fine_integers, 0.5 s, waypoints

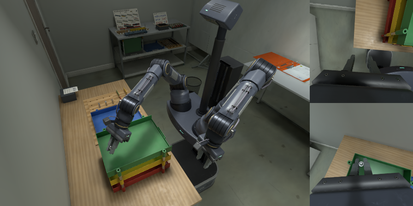R 651 158 300, 57 22 -79, 37 -93 0, 13. L 302 382 280, 14 0 -99, 0 -100 0, 40. Base. Camera 680 663 977, -34 -68 -65, -90 44 0
65104,15843,29983,-28189,-5373,-9536,1257,30193,38155,27986,-31298,23,-2250,3985,0,0,0

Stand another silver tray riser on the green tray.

65013,22335,26322,-27714,-6087,-9762,0,30198,38151,27982,-31294,26,-2247,3985,-22,-8,2
